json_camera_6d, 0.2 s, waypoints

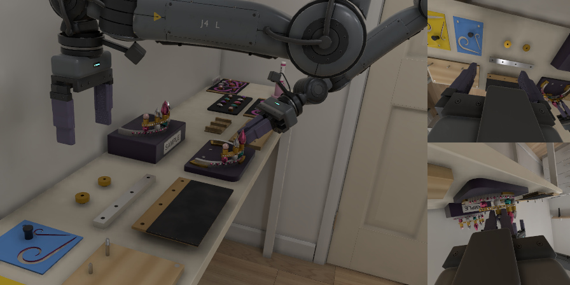R 79 -17 997, -81 55 -22, 48 38 -79, 13. L -215 -28 690, -8 92 38, 33 -34 88, 94. Base. Camera 1247, 8 -92 -38
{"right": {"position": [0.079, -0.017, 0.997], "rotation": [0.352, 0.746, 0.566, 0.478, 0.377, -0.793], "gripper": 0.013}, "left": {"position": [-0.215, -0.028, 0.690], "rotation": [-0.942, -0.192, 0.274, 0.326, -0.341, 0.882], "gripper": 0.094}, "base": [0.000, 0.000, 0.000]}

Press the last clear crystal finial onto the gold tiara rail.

{"right": {"position": [0.079, -0.016, 0.998], "rotation": [0.352, 0.745, 0.566, 0.478, 0.377, -0.794], "gripper": 0.000}, "left": {"position": [-0.215, -0.028, 0.690], "rotation": [-0.942, -0.193, 0.274, 0.326, -0.341, 0.882], "gripper": 0.094}, "base": [0.000, 0.000, 0.000]}
